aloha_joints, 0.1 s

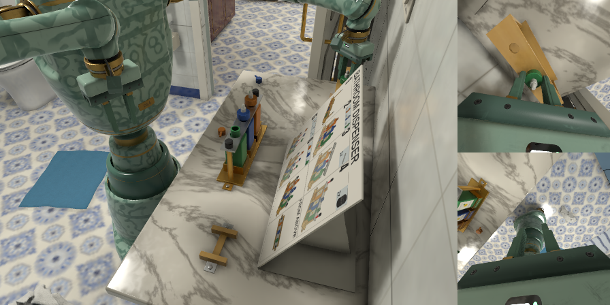R joints 120 52 -102 130 -108 104 -126, 362 -199 221, 0 0 -100, -19 -98 0, 33. L joints 92 43 -85 53 121 -108 -69, 600 413 128, 0 0 -100, -92 40 0, 32. Torso joints 332. Base. Camera 925 -487 638, -50 55 -66, 76 64 -4
[1.612, 0.755, -1.489, 0.931, 2.110, -1.887, -1.205, 0.30, 2.102, 0.912, -1.775, 2.268, -1.877, 1.822, -2.198, 0.30, 0.332, 0.000, 0.000, 0.000]

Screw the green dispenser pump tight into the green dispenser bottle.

[1.650, 0.761, -1.485, 0.943, 2.145, -1.945, -1.169, 0.21, 2.103, 0.913, -1.775, 2.270, -1.877, 1.823, -2.198, 0.30, 0.332, 0.000, 0.000, 0.000]
